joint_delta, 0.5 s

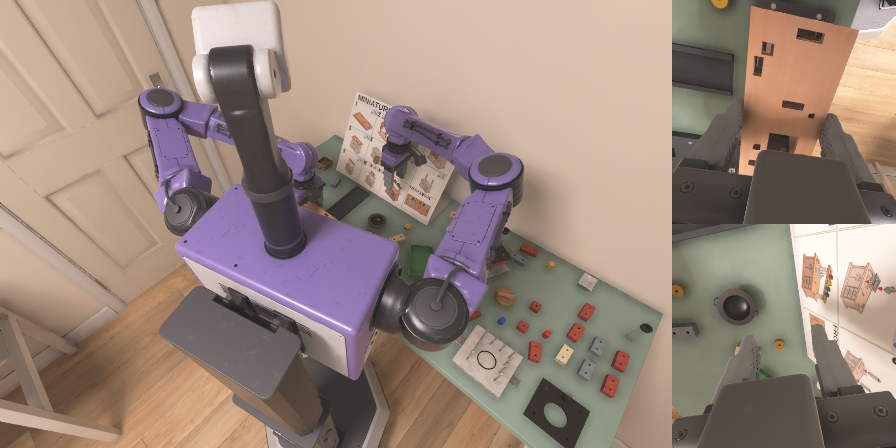R joints 102 11 71 71 -46 -93 11, 560 -15 139, 0 0 -100, 96 -28 0, 51. L joints 122 55 50 136 -64 -80 -9, 351 178 111, 0 0 -100, -96 28 0, 73. Torso joints 800. Base. Camera -178 -234 865, 54 32 -78, 46 -89 -5

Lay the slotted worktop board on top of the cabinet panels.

L490498493498480510501490 B500500500
